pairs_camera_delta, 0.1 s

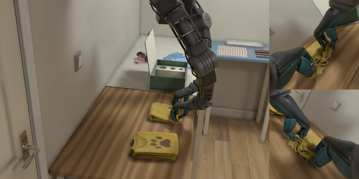R 249 110 1941, -22 89 39, -96 -13 -26, 2, tips 16 36 124, 21 53 126, 5 54 124, -13 48 122. L 239 158 1851, -19 83 53, 81 44 -39, 0, tips 17 -47 120, 16 -61 125, 4 -59 124, -13 -55 122. Base. Camera 965, 2 -90 -44

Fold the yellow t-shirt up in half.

R: position x=+0 y=-5 z=+0 rotation rx=+0.1 ry=+0.1 rz=-0.2 grip=-2 thumb thumb_x=+4 thumb_y=+39 thumb_z=-21 index index_x=-2 index_y=-26 index_z=-13 middle middle_x=+0 middle_y=-10 middle_z=-5 ring ring_x=+0 ring_y=-1 ring_z=-1 | L: position x=-2 y=-5 z=-4 rotation rx=-0.1 ry=+0.0 rz=-0.2 thumb thumb_x=+3 thumb_y=-22 thumb_z=-12 index index_x=+3 index_y=+24 index_z=-10 middle middle_x=+1 middle_y=+9 middle_z=-4 ring ring_x=+1 ring_y=+1 ring_z=+0
